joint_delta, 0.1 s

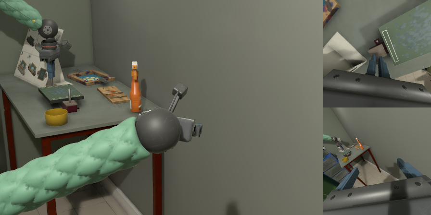R joints 19 26 4 91 93 -81 124, 817 -335 243, 34 90 -27, 91 -39 -13, 110. L joints 3 92 -38 92 -89 54 -24, 511 816 85, 0 0 -100, -41 -91 1, 9. Torso joints 757. Base. Camera 584 -1394 639, 18 93 -31, 98 -19 -1

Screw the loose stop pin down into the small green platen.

L500501499498505497230491 B500500500
